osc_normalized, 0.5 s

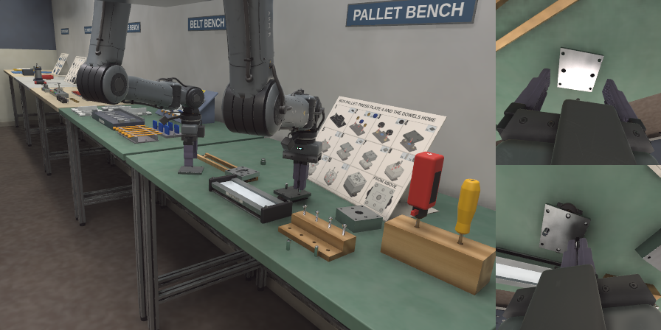R 402 -30 55, 0 0 -100, 50 -87 0, 6. L 272 368 45, 0 0 -100, -59 -81 0, 88. Base. Camera -308 -756 408, 56 77 -29, 81 -58 4

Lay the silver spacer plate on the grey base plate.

[0.006, 0.006, -0.013, 0.000, 0.000, 0.000, 0.99, 0.001, -0.001, -0.073, 0.000, 0.000, 0.000, -0.88, 0.000, 0.000, 0.000]
